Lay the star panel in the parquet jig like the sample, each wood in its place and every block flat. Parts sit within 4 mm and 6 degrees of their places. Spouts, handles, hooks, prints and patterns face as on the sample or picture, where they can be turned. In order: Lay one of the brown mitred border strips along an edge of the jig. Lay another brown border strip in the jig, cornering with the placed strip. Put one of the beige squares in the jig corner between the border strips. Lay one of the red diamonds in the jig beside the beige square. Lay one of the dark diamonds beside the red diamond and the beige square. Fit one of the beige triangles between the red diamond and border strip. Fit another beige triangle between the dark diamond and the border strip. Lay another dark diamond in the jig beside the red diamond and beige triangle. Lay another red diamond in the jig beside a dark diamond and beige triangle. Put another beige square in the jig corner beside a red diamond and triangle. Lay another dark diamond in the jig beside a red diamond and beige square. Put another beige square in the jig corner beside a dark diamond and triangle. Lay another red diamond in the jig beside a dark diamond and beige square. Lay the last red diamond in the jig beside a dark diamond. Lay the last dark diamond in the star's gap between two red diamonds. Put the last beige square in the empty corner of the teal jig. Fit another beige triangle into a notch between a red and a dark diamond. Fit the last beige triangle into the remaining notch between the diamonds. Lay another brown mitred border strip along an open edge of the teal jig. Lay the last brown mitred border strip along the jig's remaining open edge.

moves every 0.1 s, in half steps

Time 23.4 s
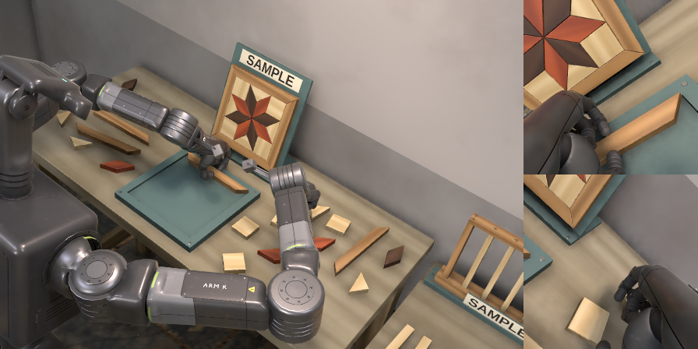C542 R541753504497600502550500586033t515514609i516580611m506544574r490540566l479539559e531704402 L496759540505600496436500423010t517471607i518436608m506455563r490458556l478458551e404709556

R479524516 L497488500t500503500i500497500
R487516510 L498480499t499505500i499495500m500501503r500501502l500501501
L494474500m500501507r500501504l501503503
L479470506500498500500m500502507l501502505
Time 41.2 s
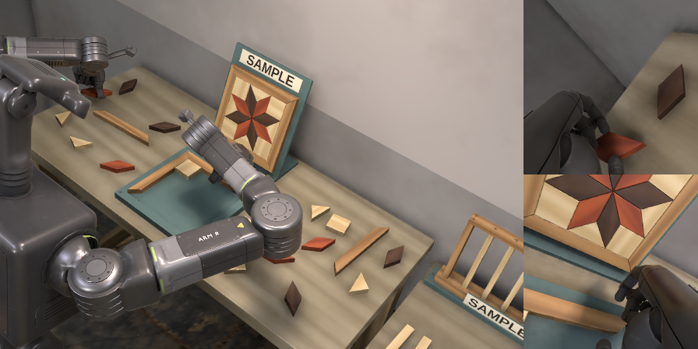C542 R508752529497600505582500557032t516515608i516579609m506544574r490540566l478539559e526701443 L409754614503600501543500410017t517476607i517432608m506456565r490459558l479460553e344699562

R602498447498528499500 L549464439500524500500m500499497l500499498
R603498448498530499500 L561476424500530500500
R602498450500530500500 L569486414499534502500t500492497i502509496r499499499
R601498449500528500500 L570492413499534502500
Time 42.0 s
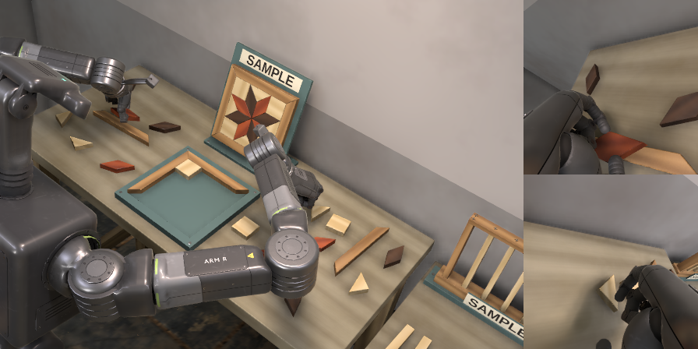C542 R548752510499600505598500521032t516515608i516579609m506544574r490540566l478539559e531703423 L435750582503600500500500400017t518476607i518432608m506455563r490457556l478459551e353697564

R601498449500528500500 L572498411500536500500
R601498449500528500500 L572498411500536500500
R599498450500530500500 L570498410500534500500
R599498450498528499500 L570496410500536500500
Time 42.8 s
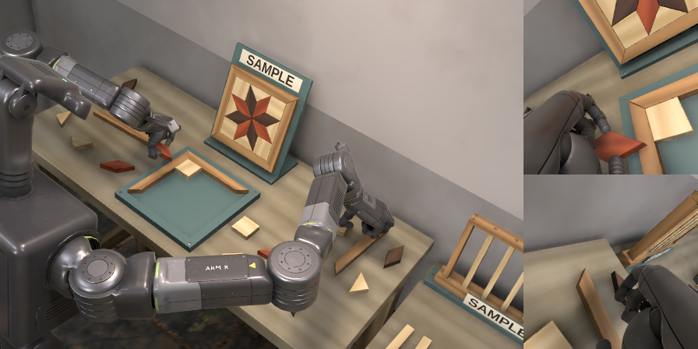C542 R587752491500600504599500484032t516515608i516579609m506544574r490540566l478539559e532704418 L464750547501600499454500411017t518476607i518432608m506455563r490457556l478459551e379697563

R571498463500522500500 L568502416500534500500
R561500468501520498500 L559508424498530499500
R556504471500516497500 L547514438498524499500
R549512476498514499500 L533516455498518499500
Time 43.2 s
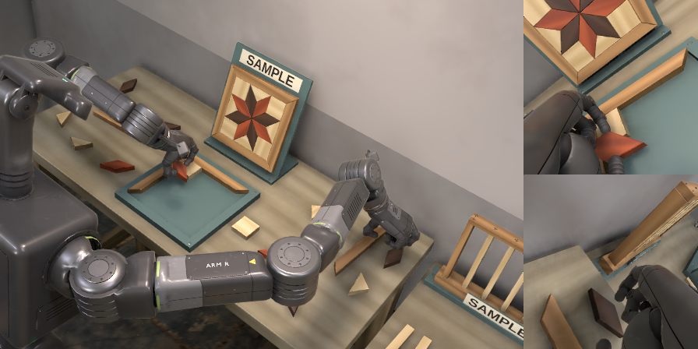C542 R599753484501600504596500472032t516515608i516579609m506544574r490540566l478539559e532705421 L475752533501600499438500422017t518476607i518432608m506455563r490457556l478459551e393698560

R537524481498512499500 L516510477500510500500
R526530488
R512520492500504497500
hold
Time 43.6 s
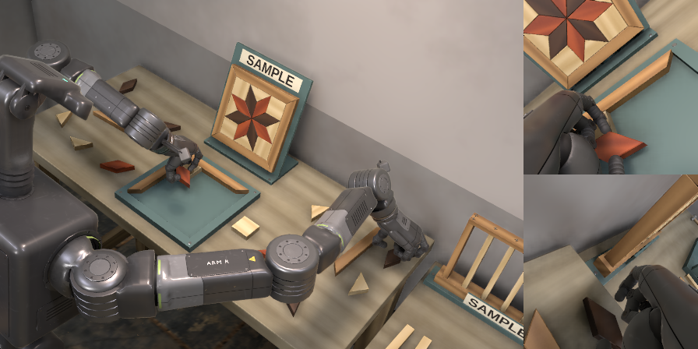C542 R604758482501600503594500467032t516515608i516579609m506544574r490540566l478539559e531708425 L477753531501600499436500423017t518476607i518432608m506455563r490457556l478459551e395699559

R497496497500502500500
hold
R497496500
hold
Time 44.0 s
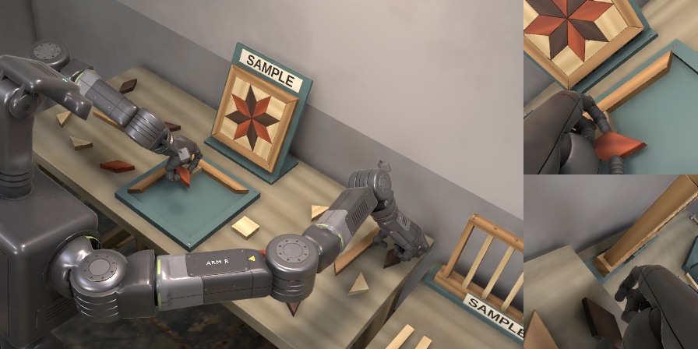C542 R604758482501600503594500467032t516515608i516579609m506544574r490540566l478539559e531708425 L476753531501600499436500423017t518476607i518432608m506455563r490457556l478459551e395699559

Rt500501499i501499499
R496504499t500504499i500499500 L494504500500500497500
R493516499501502498500t500503500i500497500r500500499 L493510502497498495500
R493522499t500502499i500497499r499500500 L493516502
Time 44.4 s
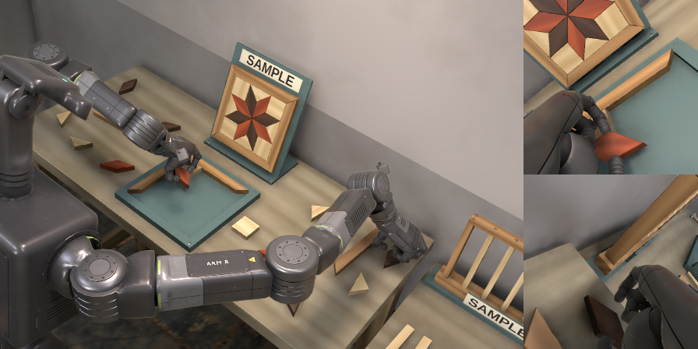C542 R604760482501600504594500466028t516518607i516577609m506544574r490540566l478539559e531708425 L476755531503600498436500423017t518476607i518432608m506455563r490457556l478459551e394700560

R494516500i500499499 L496514502
Ri500499499 L496514502
Rt500501500i500498500 L496510505
Rt500504499i501495499m500500498r500500498l501501499 L498508506
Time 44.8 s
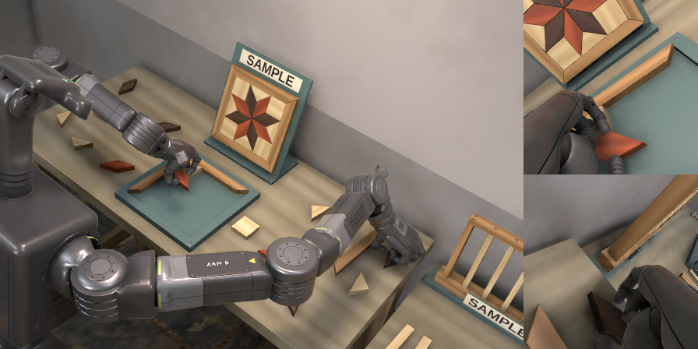C542 R604762482501600504594500466026t516519606i516575607m506544574r490540566l478539559e531709425 L476758532503600497436500423017t518476607i518432608m506455563r490457556l478459551e394702560

Rt500508499i501492498m500500497r500500497l501501497 L498504506
Rt501500500i500501500m500500501r501500500l500500501
Rt500497501
Ri499504501r500500502l500500502 L497498500
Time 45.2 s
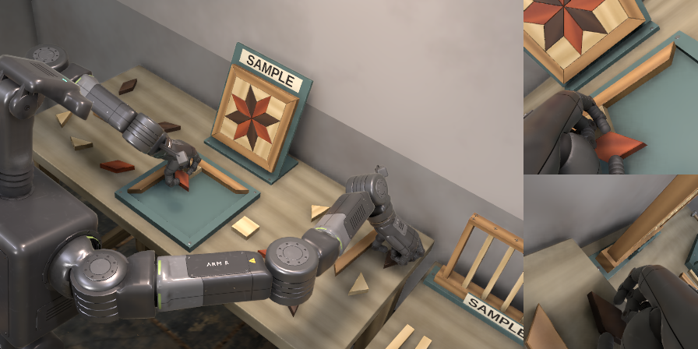C542 R604762482501600504594500466024t516520606i516574607m506544574r490540566l478539560e531709425 L476758532503600497436500423017t518476607i518432608m506455563r490457556l478459551e393703560

hold
hold
Rt501503500i501496501 Lt500495498i501506498
R498498499t501509500i501491501 L497496500t500499500i500502500
Rt500503500i500499500 Lt500501500i500499500
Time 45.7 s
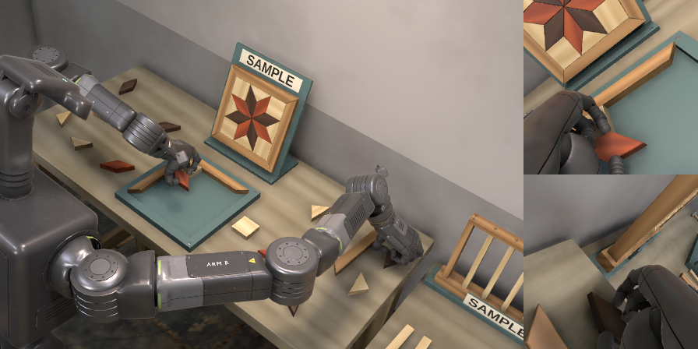C542 R604762482501600504594500466017t517524607i517569608m506544574r490540566l479539560e531709425 L476758532503600497436500423018t518476607i518432608m506455563r490457556l478459551e393703560

R497498497t500498500i500499500 L497494500t500502500i500498500
Rt500499499i501497499 L497488500t500503500i500497500
Rt500502499i501493498m500500497r500501498l500500498 L497480500t499505500i499494500m500501504r500501502l500501502
Rt500504499r500500497 L493474502t499503499i499495499m500500506r500502506l500501503
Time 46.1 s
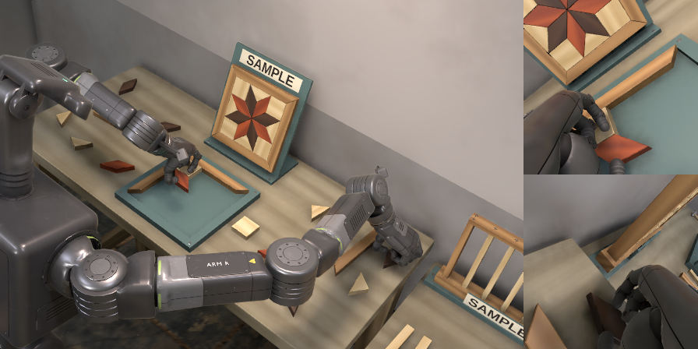C542 R604762482501600504594500466018t517523606i517567607m506544573r490541565l478539559e531709424 L476756533503600497436500423024t517481607i517427608m506456565r490457557l478459552e393702560

Rt500505499i500495498m500500497r500500497l501500497 L477474509500498500500t499501499m500500506r500501503
R497496500t501506498i501494498m500500497r500500497 L456478518500494500500m500500506r500501506l501501505
Ri501493498m500500497r500500497l501501498 L432486529500488500500m500501505r500501505
R497490500t500506498i501492497m500500497r500500497l500500498 L414490535502486501500l501501504
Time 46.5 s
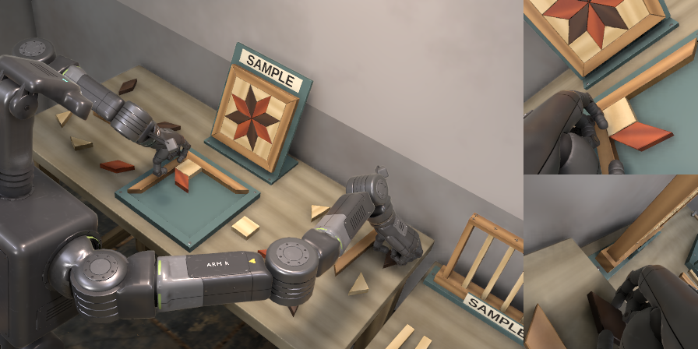C542 R604762482501600504594500466017t518524607i517568608m506544569r490540561l479540556e531709424 L467752537503600498441500420025t517481606i517426607m506457573r490459564l479461558e386700562

R497468500 L403494541502484501500m500500502l500500502
R494448500t500507497i502491496m500500497r500501497l500500498 L400496541502484501500r500501501
R482442506500498500500 L400498541500484503500
R467450511500496500500m500500497r500501498l501501498 L400498541500484503500r500500501
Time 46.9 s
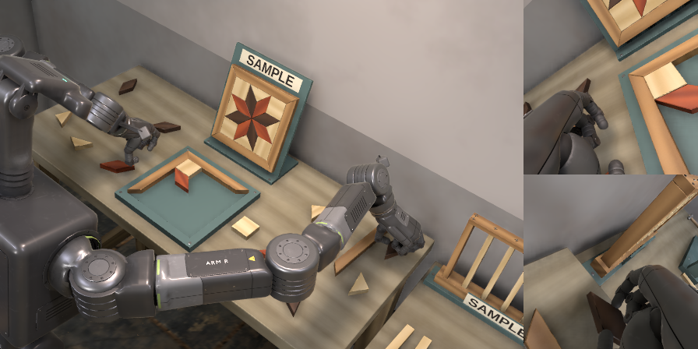C542 R602754483501600504594500467017t518524607i518568608m506544566r490541558l479540553e531706424 L447752545502600499449500414025t517481606i517426607m506456574r490460566l478461559e368702565

R451464519500494500500 L403498541500484503500
R438476524500494500500m500501498r500501498l500501498 L404498540502484501500
R426486529499494502500 L408498538502486501500
R416492534499492502500 L408500538500486503500
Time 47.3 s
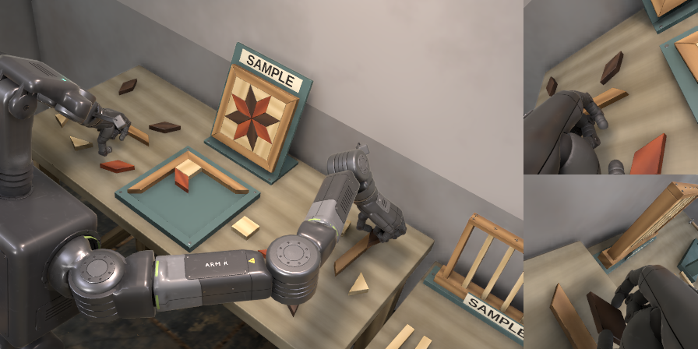C542 R590750488501600503596500470017t518524607i518568608m506545563r490542556l478541551e532704421 L429752553502600500459501409025t517481606i517426607m506456574r490460566l478461559e348704564

R405494538500490500500t500507497r499501499l500501499 L411500538500486503500
R400496539500490500500 L414502537500486503500
R393498543499488502500 L416506534502486501500
R392498545499488502500 L425514531500488500500
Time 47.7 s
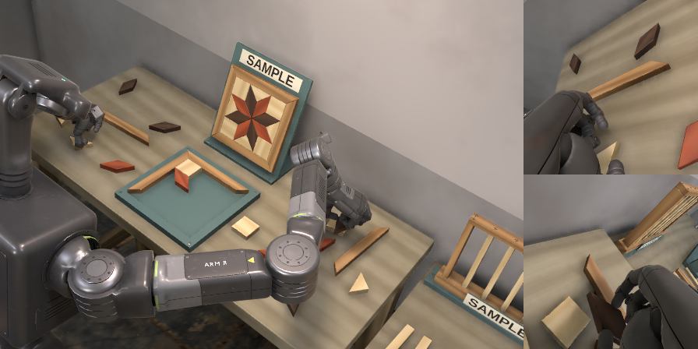C542 R570750496501600503598500478017t518524607i518568608m506545563r490543556l478542551e532703421 L412753560501600500468500405025t517481606i517426607m506456574r490460566l478461559e329707557

R389498545499488502500 L440526525500490500500
R387498544499490502500 L457532517500494503500
R389500545499488502500 L478522508502496501500
R389500545500488500500
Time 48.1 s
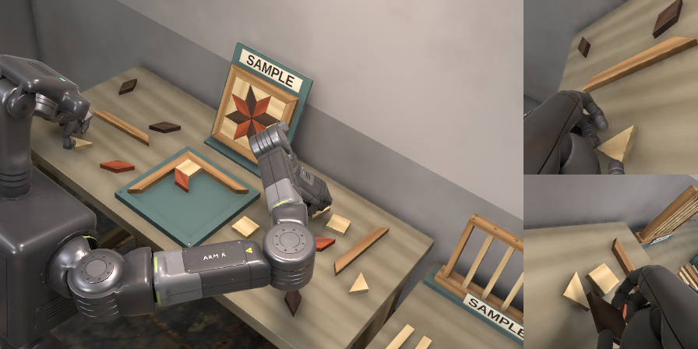C542 R548750505501600502599500486017t518524607i518568608m506545563r490543556l478542551e531703427 L405758564500600500471500404025t517481606i517425607m506456574r490460566l478461559e319709552

R390498544500488500500
R387498544499488502500
R389498545499488502500
R389498545499488502500
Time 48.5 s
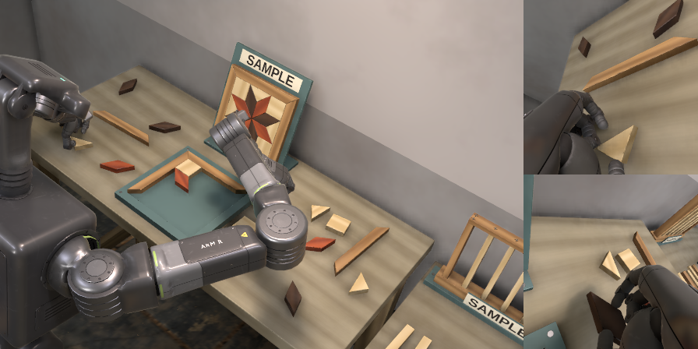C542 R526750514501600502600499493017t518524607i518568608m506545563r490543556l478542551e528703439 L405758564500600500472500404025t517481606i517425607m506456574r490460566l478461559e319709552

R389498545500488500500
R389498545500488500500
R389498545500488500500
R390500544500490503500
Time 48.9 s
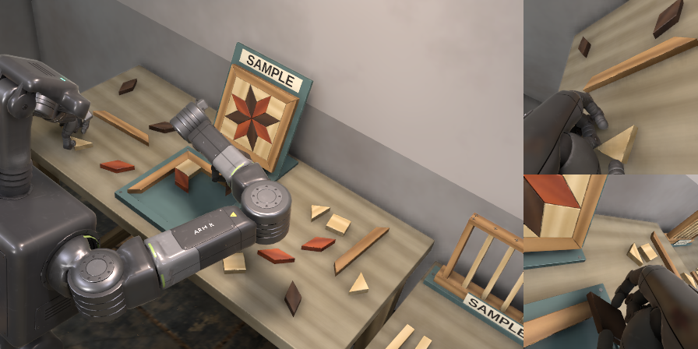C542 R504750524501600502600499502017t518524607i518568608m506545563r490543556l478542551e521702453 L405758564500600500472500404025t517481606i517425607m506456574r490460566l478461559e319709552

R393504541500490503500
R405508535500490500500
R423514529500490500500
R446516520
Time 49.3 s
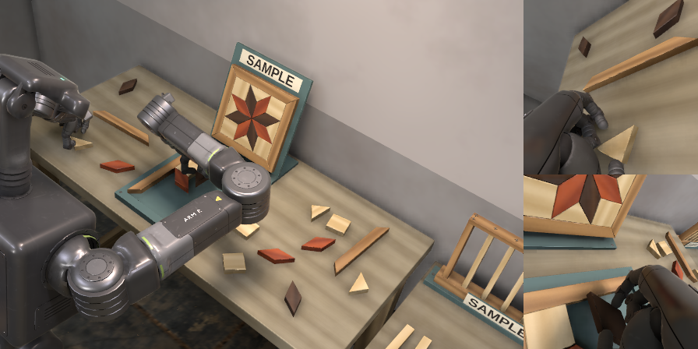C542 R487752531500600501600500508017t518524607i518568608m506545563r490543556l478542551e512703466 L405758564500600500472500404025t517481606i517425607m506456574r490460566l478461559e319709552

R471512510
hold
hold
hold
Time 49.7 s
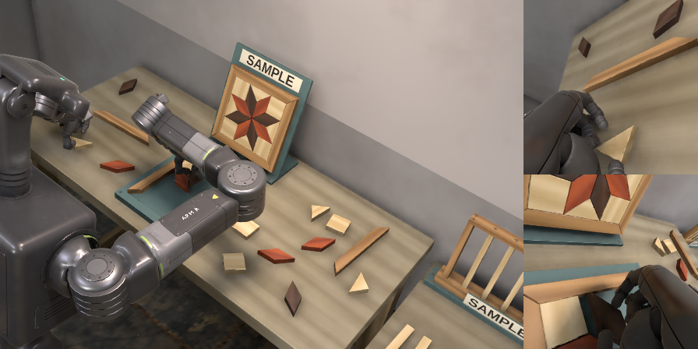C542 R485753532500600502600500508017t518524607i518568608m506545563r490543556l478542551e510704469 L405758564500600500472500404025t517481606i517425607m506456574r490460566l478461559e319709552

hold
R501502498 L500508497500504500500
R503508500504498501500 L500520494500508500500
R503514500 L500522494500508500500
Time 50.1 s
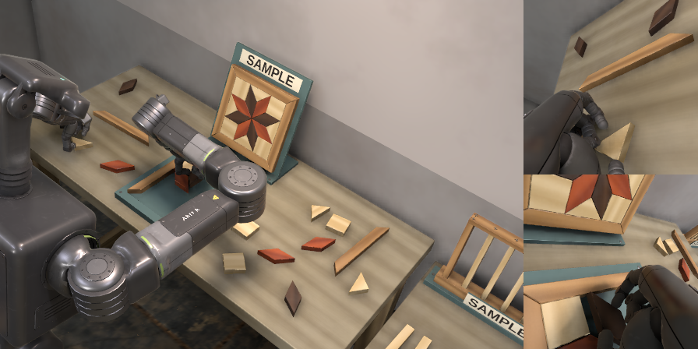C542 R485755532499600503600500509017t518524607i518568608m506545563r490543556l478542551e510704468 L405761563500600500468500405025t517481606i517425607m506456574r490460566l478461559e318710551

R501514498 L501514496
R499514502 L501504498
R496512505
R496508505
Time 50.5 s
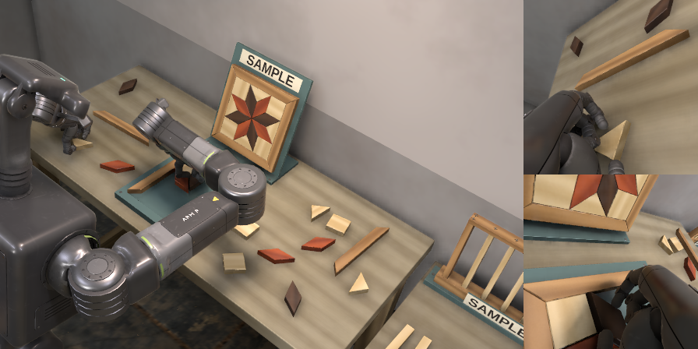C542 R484758533499600503600500509017t518524607i518568608m506545563r490543556l478542551e510706468 L405762563500600500467500405025t517481606i517425607m506456574r490460566l478461559e318710551

R497502503 L500498497
R499500502
hold
hold
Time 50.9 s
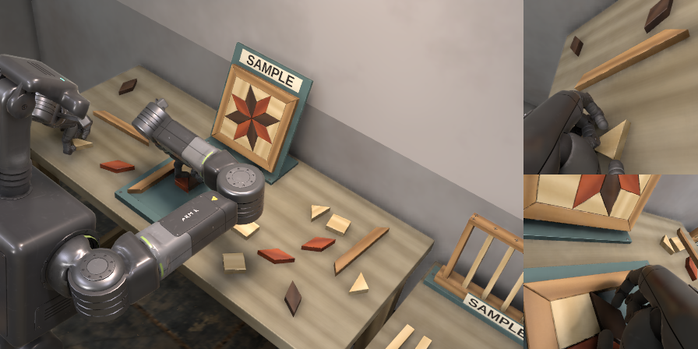C542 R484758534499600503600500509017t517524607i518568608m506545563r490543556l478542551e509706469 L405762563501600500467500405025t517481606i517425607m506456574r490460566l478461559e318710551

hold
Rt500505498i501494498 Lt500497500i500504500
R501496498t500501500i500498500 Lt501491500i501509500
R501494498t500499500i500501500 Lt500497500i500501500
R500492497t500498500i500502500 Lt500503500i499500500
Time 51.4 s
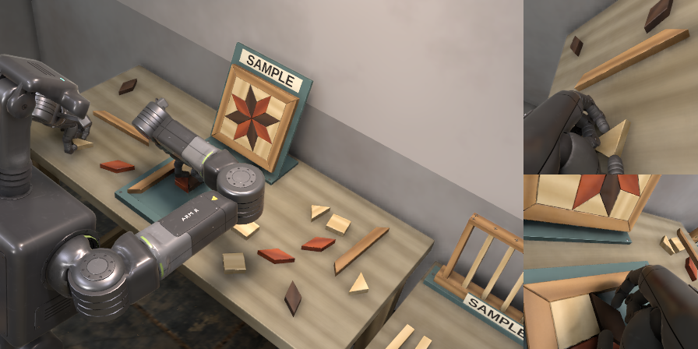C542 R484758534499600504600500509018t517523607i518568608m506545563r490543556l478542551e509706469 L405762563500600500468500405018t517476607i517430608m506456574r490460566l478461559e318710551

R500488497t500497500i500503500 Lt500501499i500502499
R500480497t499495500i499506500m500499504r500500503l500498503 Lt500497499i501507499m500500498r500500498l501500498
R507474495501502498500t499497499i499505499m500499507r500499503l500499503 Lt500501500i500500501m500500499r500500499l501500500
R523476491501510498500m500499507r500498507l501498506 Lt500501500i500500501m500500501r500500501
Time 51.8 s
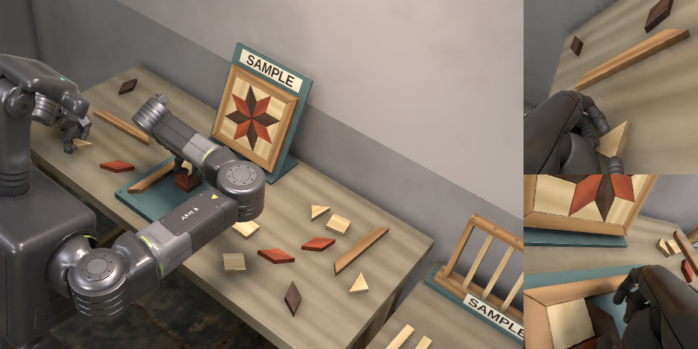C542 R485754534500600504600500508025t516519606i517574608m506544569r490542559l478541553e509705469 L405762563501600500468500405019t517478606i517432608m506456573r490460565l479461559e318710551

R545482480502518501500m500500506r500499504l501500503 Lt500497499i500502499m500500501r499500500
R567486467502528501500m500500504l500500503 L500498497t500495499i501505498m500500497r500500497l500500498
R580490455503534500500r500500502l500500502 L500490497t500495499i501505498
R583492444503538500500 L500470497t500494499i501506498m500500497r500500497l500500497
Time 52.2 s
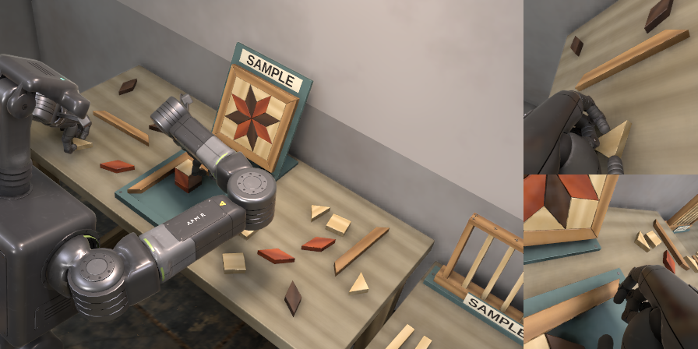C542 R498752528501600505599500489025t516519606i517575607m506543573r490541563l478540558e514704463 L405761563500600500467500405017t517476606i517432608m506456571r490460563l479461557e318710551

R584496437503540500500m500500501r500500502 L503450497i501507498m500500497r500500497l500500498
R587496434503542500500r500500502l501500501 L509442495500496500500t501493497i501508497m500500497l501499498
R588498435501542498500 L517452489499490502500t501492497i501509497m500500497r500500497l501499498
R592498444501542498500 L526466485499486502500
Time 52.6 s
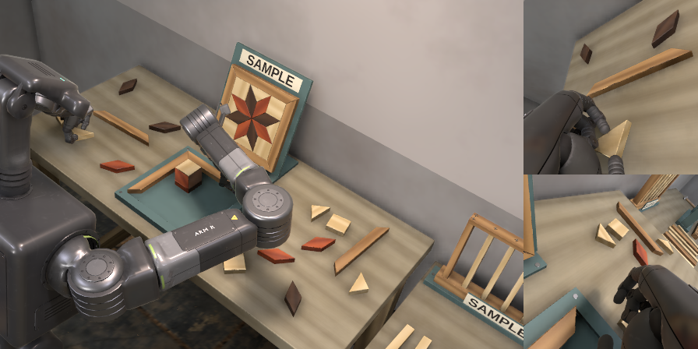C542 R515752515502600506592500462025t516519606i517575607m506543574r490541565l479540559e522703452 L407752562500600499471500404017t517476607i517432608m506456567r490460560l479460554e321708553

R595498455501540498500r500499501l500499501 L534478481502482501500t500491497m500500497r500499497l500500498
R601500467501538498500 L538486480502478501500
R603498480503534497500 L542492478500478500500m500500497r500499498l500499498
R593498492503530497500 L542496478500478500500
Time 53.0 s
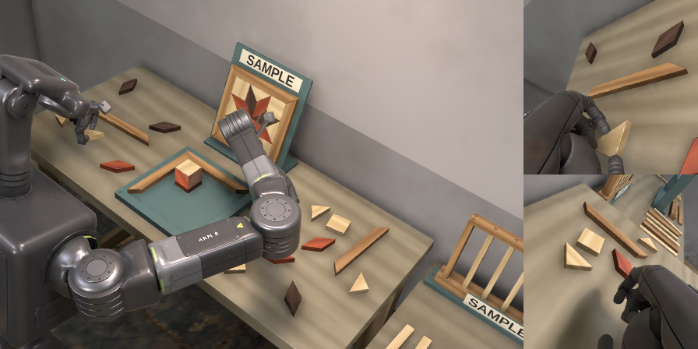C542 R535752510505600507580500440025t516519606i517575607m506543574r490540566l478539560e525703445 L415750559500600500485500401017t517476607i517432608m506456564r490459557l479459552e334706560

R581498500501524498500 L541498477500478500500
R572498508501520498500 L539498475500476500500m500499499r499499499l500499499
R566498511501516498500 L538498477500478500500
R557498513501514498500 L538498477500480500500
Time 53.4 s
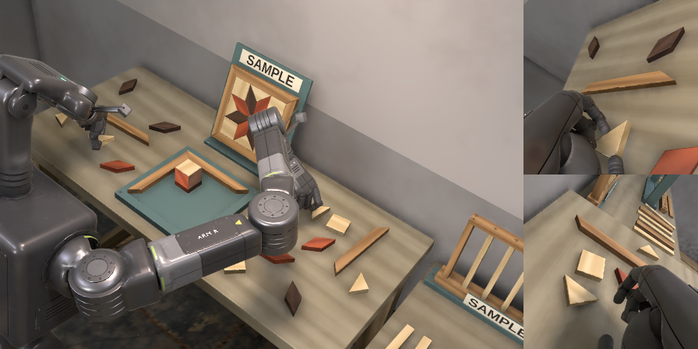C542 R549752512506600507571500430025t516519606i517575607m506543574r490540566l478539560e524703447 L422750554500600500500500400017t517476607i517432608m506455563r490458556l478458551e350705564

R549500513501512498500 L539498478500480500500
R544506513501510498500 L538498480500478500500
R541514513501508498500 L539498478500478500500
R535526511501506498500 L545496475500474500500
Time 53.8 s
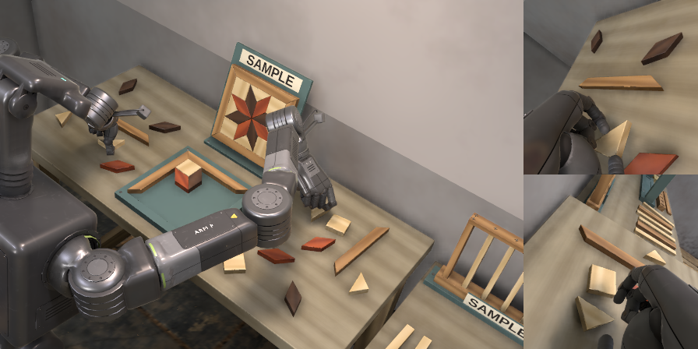C542 R558754515507600506566500425025t516519606i517575607m506543574r490540566l478539560e521704453 L430750550500600500515500401017t517476607i517432608m506455563r490458556l478458551e365704566

R525532508501504498500 L553496471502470501500
R513520503 L560496466502466501500
L564498465500466500500
R498498499 L565498463498464499500
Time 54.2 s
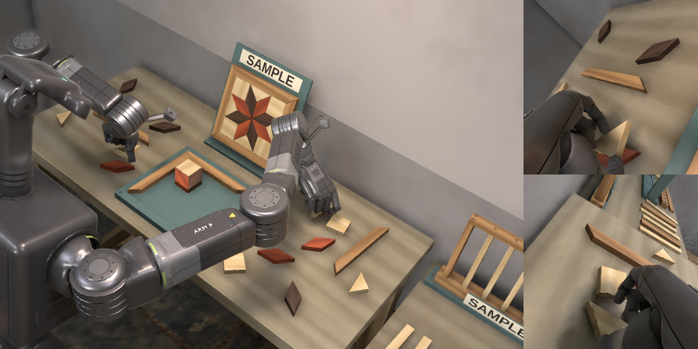C542 R561758515507600507565500424025t516519606i517575607m506543574r490540566l478539560e520706455 L442750544499600500537500407017t517476607i517432608m506455563r490458556l478458551e384695562

L564498465500464500500
L562496466501464498500
L561498468501466498500
L558500468498466499500
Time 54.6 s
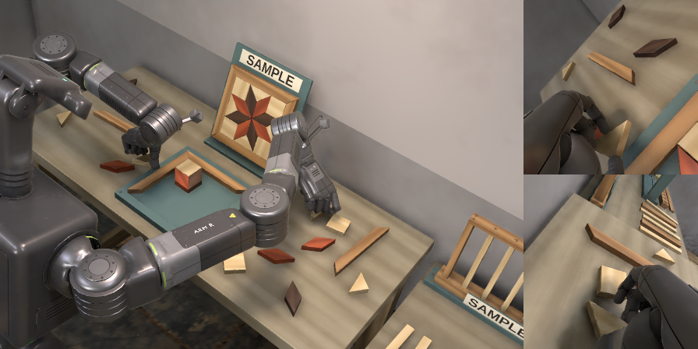C542 R561758515507599507565500424025t516519606i517575607m506543574r490540566l478539560e520706455 L455750538500600500558500419017t517476607i517432608m506455563r490458556l478458551e401691555

L556500471500468500500
L553502471500470500500
L545506475501474498500
L535514480500480497500
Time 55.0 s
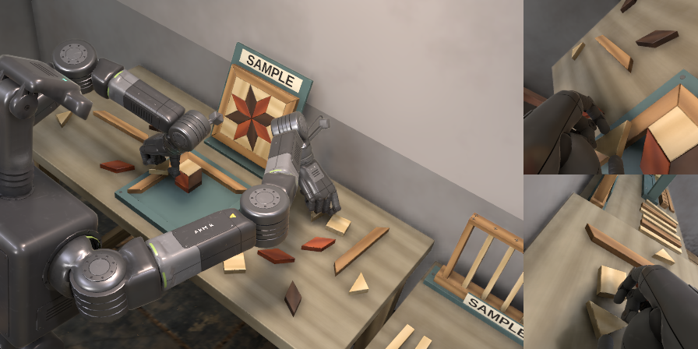C542 R561758515507599507565500424025t516519606i517575607m506543574r490540566l478539560e520706455 L465751532500600500573501432017t517476607i517432608m506455563r490458556l478458551e414690546

L524516487498486499500
L511512493
hold
L497498500501500498500
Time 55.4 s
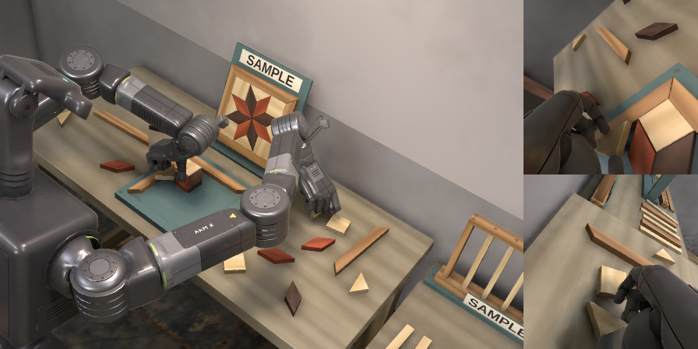C542 R561758515507599507565500424025t516519606i517575607m506543574r490540566l478539560e520706455 L468753531500600500576500436017t517476607i517432608m506455563r490458556l478458551e417692544

hold
hold
R498506499500502500500 L496504499
R496518499 L494510498503500497500
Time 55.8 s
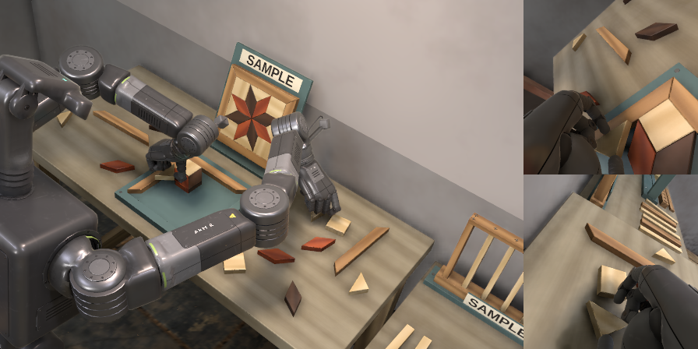C542 R561759515507599507565500424025t516519606i517575607m506543574r490540566l478539560e520706455 L468754531500600500577500436017t517476607i517432608m506455563r490458556l478458551e417692544

R494522500 L494514500
R494514500 L497514500
L499514504
R497500497 L501512508
